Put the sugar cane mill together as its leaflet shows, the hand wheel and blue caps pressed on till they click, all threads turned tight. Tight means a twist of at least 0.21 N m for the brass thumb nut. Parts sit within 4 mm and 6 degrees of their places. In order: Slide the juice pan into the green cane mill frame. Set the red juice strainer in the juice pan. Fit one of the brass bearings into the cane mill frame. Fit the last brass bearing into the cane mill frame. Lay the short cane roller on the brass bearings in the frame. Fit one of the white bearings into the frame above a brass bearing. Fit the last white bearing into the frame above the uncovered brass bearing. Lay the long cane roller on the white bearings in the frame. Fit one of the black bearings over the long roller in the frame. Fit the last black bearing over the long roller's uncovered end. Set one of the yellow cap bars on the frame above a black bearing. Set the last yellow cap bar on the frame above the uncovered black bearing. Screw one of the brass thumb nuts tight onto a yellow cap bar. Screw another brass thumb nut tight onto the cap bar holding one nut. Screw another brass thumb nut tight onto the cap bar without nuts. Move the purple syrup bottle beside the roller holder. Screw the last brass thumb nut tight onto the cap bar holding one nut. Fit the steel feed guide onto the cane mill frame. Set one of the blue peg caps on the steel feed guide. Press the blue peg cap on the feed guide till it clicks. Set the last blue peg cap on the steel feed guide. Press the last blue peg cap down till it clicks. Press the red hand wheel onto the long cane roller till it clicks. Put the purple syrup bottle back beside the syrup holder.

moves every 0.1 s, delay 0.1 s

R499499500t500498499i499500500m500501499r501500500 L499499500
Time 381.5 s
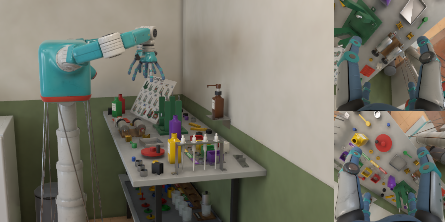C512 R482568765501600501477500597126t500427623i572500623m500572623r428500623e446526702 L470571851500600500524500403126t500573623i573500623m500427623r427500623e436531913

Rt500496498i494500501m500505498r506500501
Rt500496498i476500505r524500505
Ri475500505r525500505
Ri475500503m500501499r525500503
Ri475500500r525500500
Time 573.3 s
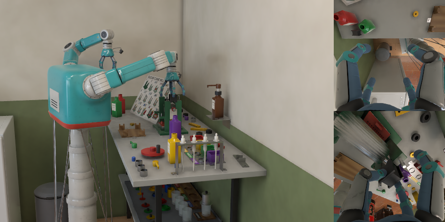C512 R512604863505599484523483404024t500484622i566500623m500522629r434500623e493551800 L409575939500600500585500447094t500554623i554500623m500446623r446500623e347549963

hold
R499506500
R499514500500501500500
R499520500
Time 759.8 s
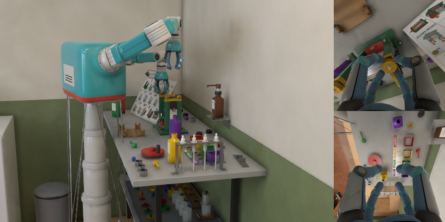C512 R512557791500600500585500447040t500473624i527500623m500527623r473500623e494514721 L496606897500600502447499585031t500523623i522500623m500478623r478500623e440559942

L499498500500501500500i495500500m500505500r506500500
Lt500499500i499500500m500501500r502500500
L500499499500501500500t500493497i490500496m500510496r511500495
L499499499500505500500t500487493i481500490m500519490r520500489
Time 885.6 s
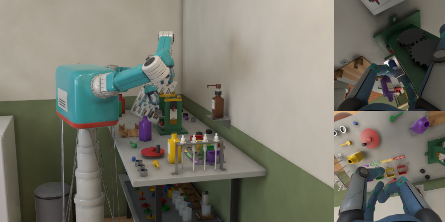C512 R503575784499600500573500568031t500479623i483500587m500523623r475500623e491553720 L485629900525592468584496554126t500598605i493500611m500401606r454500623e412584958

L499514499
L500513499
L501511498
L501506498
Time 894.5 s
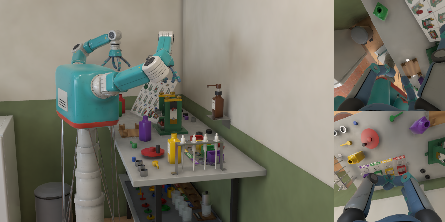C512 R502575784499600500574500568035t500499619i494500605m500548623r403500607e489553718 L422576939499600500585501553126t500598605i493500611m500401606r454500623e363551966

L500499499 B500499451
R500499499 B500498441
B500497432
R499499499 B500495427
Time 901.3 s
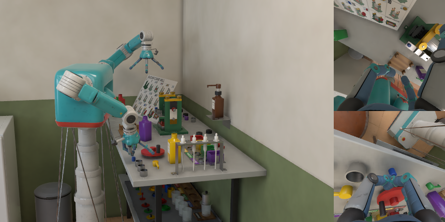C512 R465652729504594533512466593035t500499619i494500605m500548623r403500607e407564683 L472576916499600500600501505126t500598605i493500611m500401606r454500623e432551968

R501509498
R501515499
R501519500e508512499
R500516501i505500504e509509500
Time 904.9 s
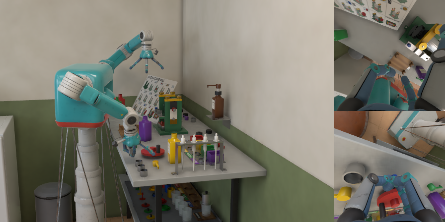C512 R465654729504594533512466593011t500499619i494500603m500524624r403500607e408565683 L472576916499600500600501505126t500598605i493500611m500401606r454500623e432551968

R500505500
R499511500
R499514500
R499515499
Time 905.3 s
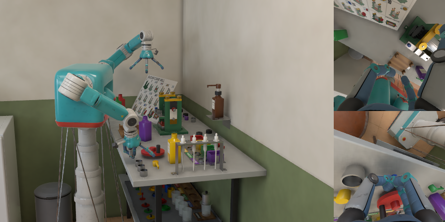C512 R465657730504594534512466593011t500499619i494500603m500524624r403500607e410568683 L472576916499600500600501505126t500598605i493500611m500401606r454500623e432551968

R499511500
R500506500
hold
hold
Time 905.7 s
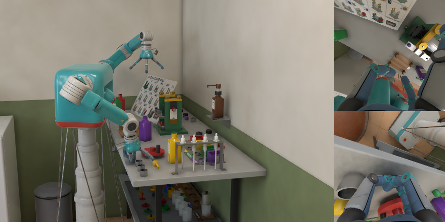C512 R465661729504594533512466593011t500500618i493500602m500525624r403500607e410570682 L472576916499600500600501505126t500598605i493500611m500401606r454500623e432551968

hold
Rm500504500
Rm500507502
Rm500507501
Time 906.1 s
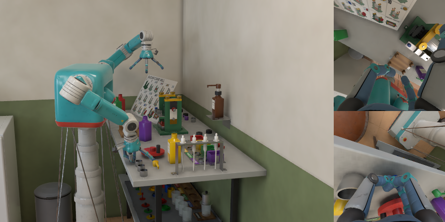C512 R465661729504594533512466593012t500501618i493500602m500527624r403500607e410570682 L472576916499600500600501505126t500598605i493500611m500401606r454500623e432551968

Rm500507501
Ri505500505
Rm500504500
Rm500504499
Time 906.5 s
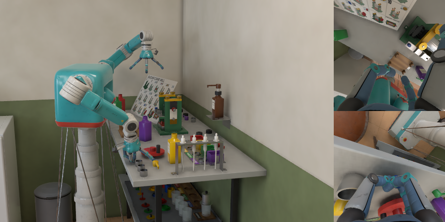C512 R465661729504594533512466593019t500501617i493500602m500534625r403500607e410570682 L472576916499600500600501505126t500598605i493500611m500401606r454500623e432551968

Ri505500505
Rm500504499
Rm500505500
Rm500505500
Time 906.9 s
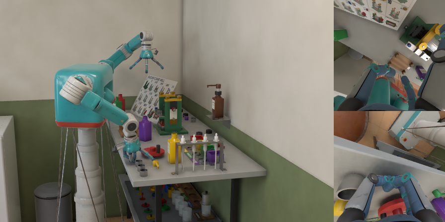C512 R465661729504594533512466593023t500501617i494500601m500537624r403500607e410570682 L472576916499600500600501505126t500598605i493500611m500401606r454500623e432551968

Rm500505500
Rt500506496i517500514m500510499
R500500500
R499496499m500507499
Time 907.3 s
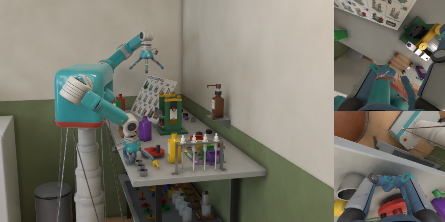C512 R465661729504594533512466593030t500501617i494500602m500545624r403500607e410570683 L472576916499600500600501505126t500598605i493500611m500401606r454500623e432551968

R499488498i517500513
R500479498i517500513
R500477499i518500513
R499481500
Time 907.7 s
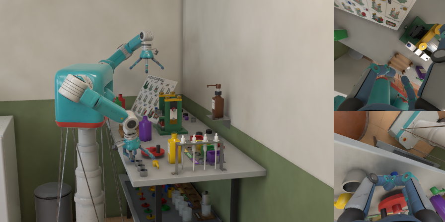C512 R465656729504594533512466593036t500500619i495500603m500549623r403500607e408565683 L472576916499600500600501505126t500598605i493500611m500401606r454500623e432551968

R499489500t500508494
hold
hold
hold
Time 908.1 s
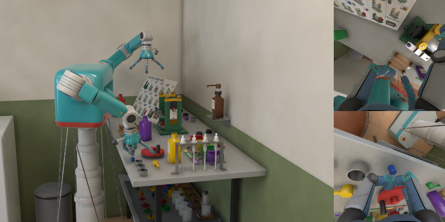C512 R465652728504594533512466593037t500499619i496500603m500550623r403500607e407564683 L472576916499600500600501505126t500598605i493500611m500401606r454500623e432551968

Rt500482505i499500505
Rt500479503i518500513
Rt500479503i518500513
Rt500481501i520500511
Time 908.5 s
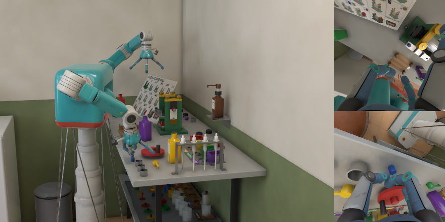C512 R465652728504594533512466593052t500484622i503500612m500550623r403500607e407564683 L472576916499600500600501505126t500598605i493500611m500401606r454500623e432551968

Ri521500509
Ri522500508
Ri523500505
Ri524500503
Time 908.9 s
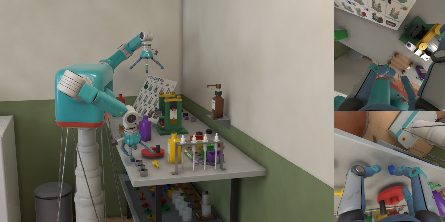C512 R465652728504594533512466593067t500469623i527500623m500550623r403500607e407564683 L472576916499600500600501505126t500598605i493500611m500401606r454500623e432551968

Ri524500501
Ri524500499
Ri524500496
Ri524500494
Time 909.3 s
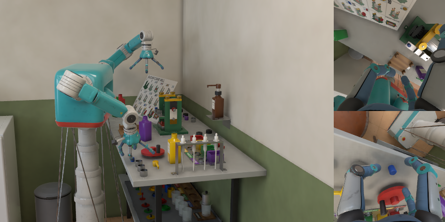C512 R465652728504594533512466593067t500469623i554500625m500550623r403500607e407564683 L472576916499600500600501505126t500598605i493500611m500401606r454500623e432551968

Rt500508500i509500499m500498500
Rt500518501i508500499
Rt500524497i515500494
Rt500525493i521500489
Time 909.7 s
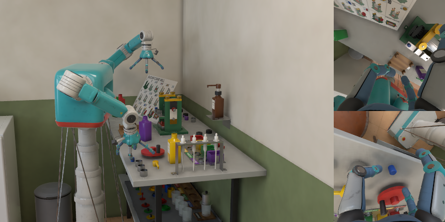C512 R465652728504594533512466593055t500480624i570500622m500548623r403500607e407564683 L472576916499600500600501505126t500598605i493500611m500401606r454500623e432551968

Rt500523489i520500489
Ri514500491
Ri509500494
Ri507500495
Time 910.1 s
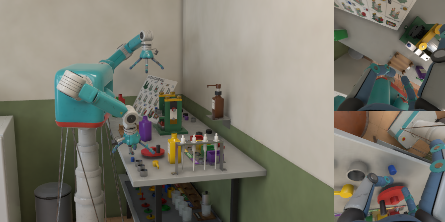C512 R465652728504594533512466593029t500505614i592500611m500548623r403500607e407564683 L472576916499600500600501505126t500598605i493500611m500401606r454500623e432551968

Ri506500496
Rt500501500
hold
hold
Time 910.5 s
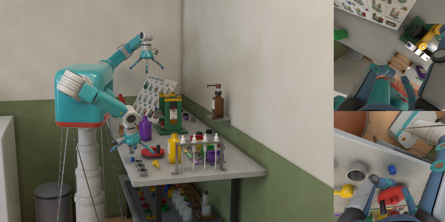C512 R465652728504594533512466593027t500507613i599500606m500548623r403500607e407564683 L472576916499600500600501505126t500598605i493500611m500401606r454500623e432551968

hold
R498503497i501500499
R497508495
R497515495
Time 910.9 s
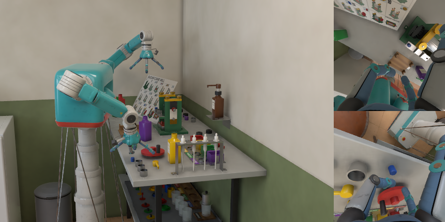C512 R465653728504594533512466593027t500507613i599500606m500548623r403500607e407564683 L472576916499600500600501505126t500598605i493500611m500401606r454500623e432551968

R498519497
R499517500
R500512503
R500506503
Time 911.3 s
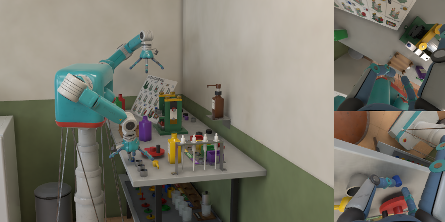C512 R464661727504594534512466593027t500507613i599500605m500548623r403500607e409569682 L472576916499600500600501505126t500598605i493500611m500401606r454500623e432551968

R500502503
hold
hold
hold
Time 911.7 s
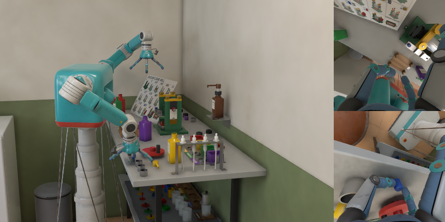C512 R464662728504594534512466593027t500507613i599500605m500548623r403500607e410570682 L472576916499600500600501505126t500598605i493500611m500401606r454500623e432551968

Rm500493499
Rm500495500
hold
Rm500497501
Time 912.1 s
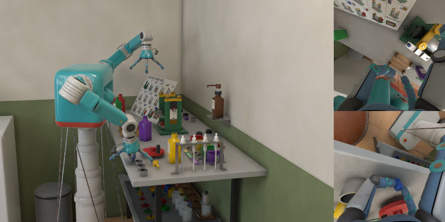C512 R464662728504594533512466593023t500507613i599500605m500544623r403500607e410570682 L472576916499600500600501505126t500598605i493500611m500401606r454500623e432551968

Rm500497501
Rm500496501
Rm500496500
Rm500495500
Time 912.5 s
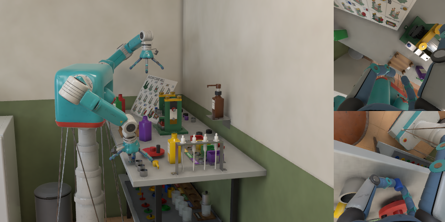C512 R464662728504594533512466593018t500507613i599500605m500539624r403500607e410570682 L472576916499600500600501505126t500598605i493500611m500401606r454500623e432551968

Rm500495500
Rm500496500
Rm500496500
Rm500496500
Rm500496500
R499496500m500496500
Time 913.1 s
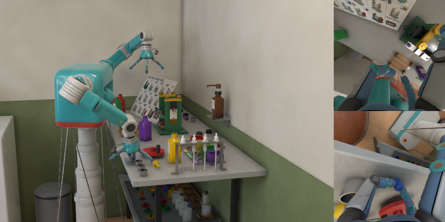C512 R464662728504594533512466593013t500507613i599500605m500534624r403500607e410570682 L472576916499600500600501505126t500598605i493500611m500401606r454500623e432551968

R499491500t500499501m500496500
R500485500t500499502m500496500
R500482500m500496500
R500484500m500496500
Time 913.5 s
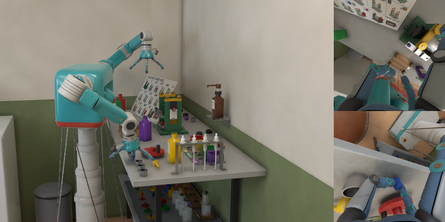C512 R464658728504594533512466593013t500506615i599500605m500532625r403500607e408566683 L472576916499600500600501505126t500598605i493500611m500401606r454500623e432551968

R499489500t500500501
R499494500
hold
hold
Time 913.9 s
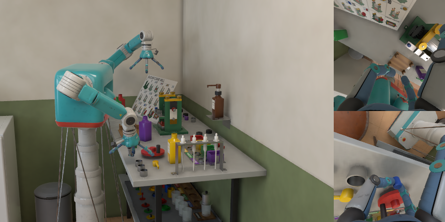C512 R464654728504594533512466593013t500505616i599500605m500531625r403500607e407564683 L472576916499600500600501505126t500598605i493500611m500401606r454500623e432551968

hold
R501494508
R504487519
R507478534
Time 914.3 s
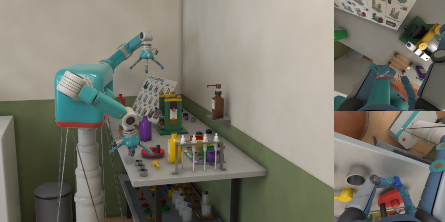C512 R465652732504594534512466593013t500505616i599500605m500531625r403500607e408565683 L472576916499600500600501505126t500598605i493500611m500401606r454500623e432551968

R509472546499500500500
R511469552499500499500
R512467554e535514505
R511466555499500500500e546514511
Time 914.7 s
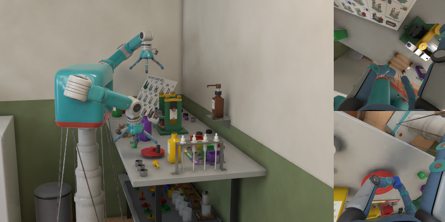C512 R469641750505594533511467594013t500505616i599500605m500531625r403500607e419570684 L472576916499600500600501505126t500598605i493500611m500401606r454500623e432552968

R511466555499500500500
R511467555
R511468554
R512471555499500499500
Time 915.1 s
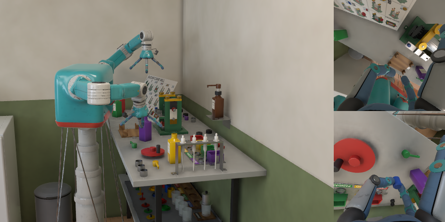C512 R475625777505595532511468594013t500505616i599500605m500531625r403500607e443575694 L472576916499600500600501505126t500598605i493500611m500401606r454500623e432552968

R512477557
R512487559
R512497560500501500500
R512503561
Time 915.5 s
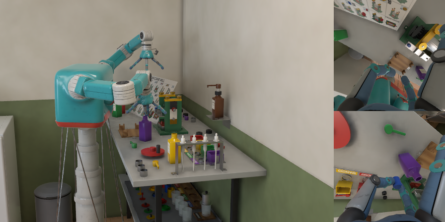C512 R479619799505595530511469595013t500505616i599500605m500531625r403500607e465577715 L472576916499600500600501505126t500598605i493500611m500401606r454500623e432552968

R512504562500500499500e533501560
R512505562
R512505562499500499500
R511505560
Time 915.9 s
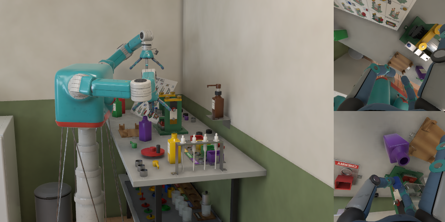C512 R485622826506595529511470595013t500505616i599500605m500531625r403500607e478578742 L472576916499600500600501505126t500598605i493500611m500401606r454500623e432551968

R512505557
R511506545500500499500
R510506530
R510506516
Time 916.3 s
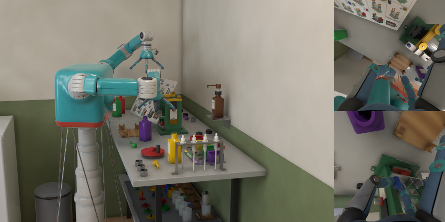C512 R491625849506596528511472595013t500505616i599500605m500531625r403500607e480579762 L472576916499600500600501505126t500598605i493500611m500401606r454500623e432551968

R509506506
R507504501
R504502500
hold
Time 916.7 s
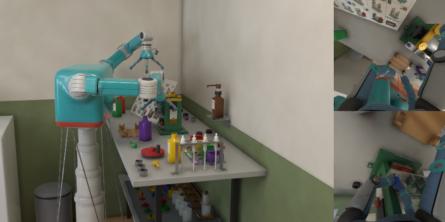C512 R494627851507596528511471595013t500505616i599500605m500531625r403500607e480580764 L472576916499600500600501505126t500598605i493500611m500401606r454500623e432551968

hold
R499499500
hold
hold
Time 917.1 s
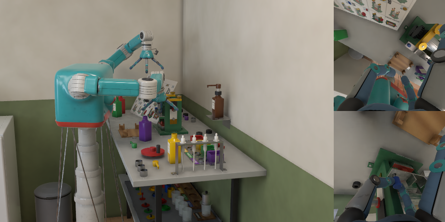C512 R494628851507596528511471595013t500505616i599500605m500531625r403500607e480581764 L472576916499600500600501505126t500598605i493500611m500401606r454500623e432551968

R500499502499500500500
R501499504
R502500504498500499500
R503502503498500499500
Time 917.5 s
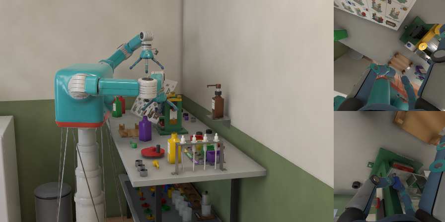C512 R495628852507596527511472595013t500505616i599500605m500531625r403500607e480580766 L472576916499600500600501505126t500598605i493500611m500401606r454500623e432551968

R501504502
R500505501
R499504501
R499501500
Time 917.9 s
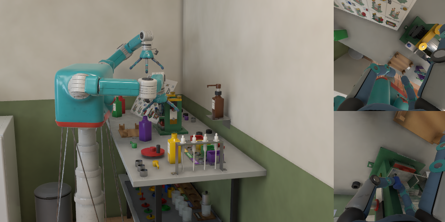C512 R496630852507596526511474596012t500505616i599500605m500531625r403500607e480581767 L472576916499600500600501505126t500598605i493500611m500401606r454500623e432551968

Rt500501497
hold
R499498500t500501496
R499494500t500501499
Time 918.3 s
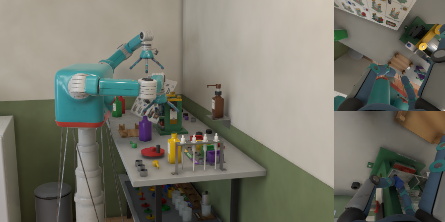C512 R496630852507596526511473596011t500506614i599500605m500531625r403500607e480581767 L472576916499600500600501505126t500598605i493500611m500401606r454500623e432551968

R499490500
Rm500498500
R499496500
hold
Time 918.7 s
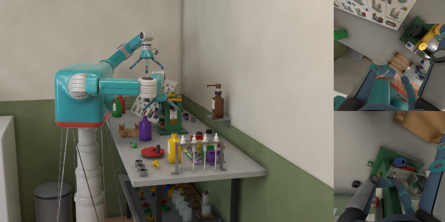C512 R495628852507596526511474596008t500507613i599500605m500529625r403500607e480580767 L472576916499600500600501505126t500598605i493500611m500401606r454500623e432551968

hold
hold
hold
hold
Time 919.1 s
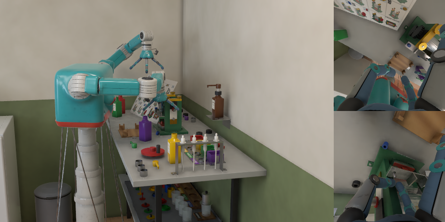C512 R495628852507596526511474596008t500507613i599500605m500528625r403500607e480580767 L472576916499600500600501505126t500598605i493500611m500401606r454500623e432551968

hold
hold
Lt500497503i496500494m500501501r507500500
Lt500487511i493500490m500512509r518500500
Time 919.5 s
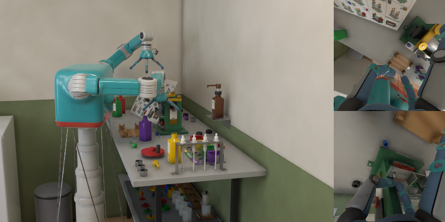C512 R495628852507596526511474596008t500507613i599500605m500528625r403500607e480580767 L472576916499600500600501505126t500598605i493500611m500401606r454500623e432551968

Lt500475517i493500490m500521515
Lt500476514i495500491m500519513
Lt500464513i497500492m500523511
Lt500458508m500524510
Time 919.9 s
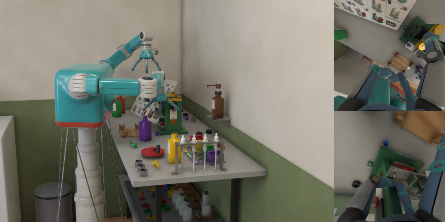C512 R495628852507596526511474596008t500507613i599500605m500528625r403500607e480580767 L472576916499600500600501505126t500574622i486500599m500419619r470500623e432551968

Lt500459503m500525508
Lt500468496i500500499m500525505
Lt500482495m500525503
Lm500523500
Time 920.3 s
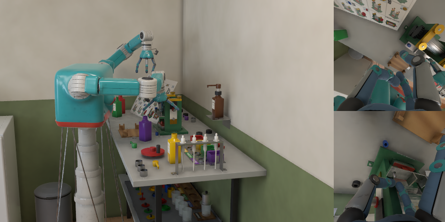C512 R495628852507596526511474596008t500507613i599500605m500528625r403500607e480580767 L472576916499600500600501505068t500528626i485500595m500447628r471500623e432551968

Lm500519499
Lm500513498
R499498499i499500501 L499499499500501500500m500510497
R498495492499500500500 L500499496500507499500m500508497
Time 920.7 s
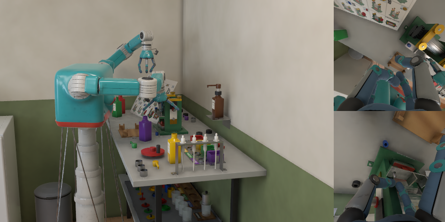C512 R495628852507596526511474596008t500507613i599500605m500528625r403500607e480580767 L472576916499600500600501505041t500524623i485500595m500469628r471500623e432551968

R495490482 L500499492500515498500m500507496
R491484468498500500500e501488471 L501499486501527497500
R488478456497500501500 L501499481502537496500e514500494
R487475449496500501500 L502498479502543496500e514496492
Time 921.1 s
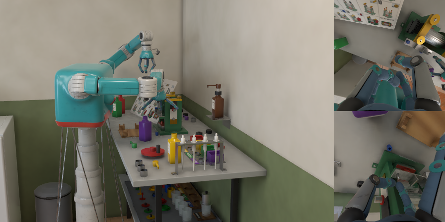C512 R493623842507597524511476596008t500507613i599500606m500528625r403500607e480576755 L473576911503600501597498475033t500523623i485500595m500477624r471500623e437552966

R486473447496500501500 L502498478503545496500e515496491
R486473446496500502500 L502499477504546496500e515494490
R486473446496500502500 L502499477504546495500e515495489
R486473446496500501500 L502499478505546495500e514494489
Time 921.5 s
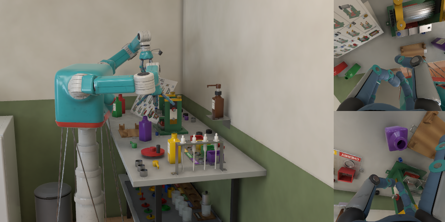C512 R487612819505598518512481598008t500507613i599500606m500528625r403500607e476569735 L475576902510599502560495420033t500523623i485500595m500477623r471500623e443549962

R485473446496500501500 L502499478506546496500e516496488
R485473447496499502500 L502499478507545496500e514493487
R486473447496500502500 L502499477508546496500e515494486
R486473447496500501500 L502499478509545496500e515494485
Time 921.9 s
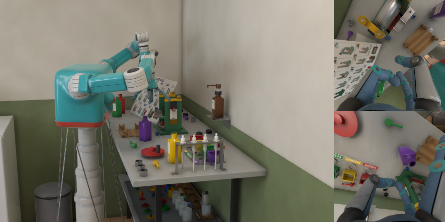C512 R481601796504599513511486598008t500507613i599500606m500528625r403500607e465562717 L476576892518598502496503400033t500523623i485500595m500477623r471500623e450547956

R486473446496500501500 L502502478510545496500e514494485
R486473447496500502500 L502510478511545496500e516499485
R486473447496500502500 L502520477512545496500e521508486
R486474448496500501500 L502532478512544496500e523516485
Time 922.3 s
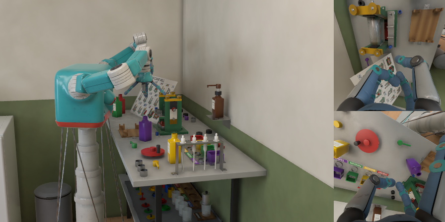C512 R475588769502600507512493599008t500507613i599500606m500528625r403500607e449557701 L478581881527596503430522432033t500523623i485500595m500477623r471500623e458547949

R486473447496500501500 L502542478513545496500e524521484
R486474449496500501500 L501546478514544496500
R487476453496500501500 L501547478514544497500
R490482463497500501500 L502548478516544497500
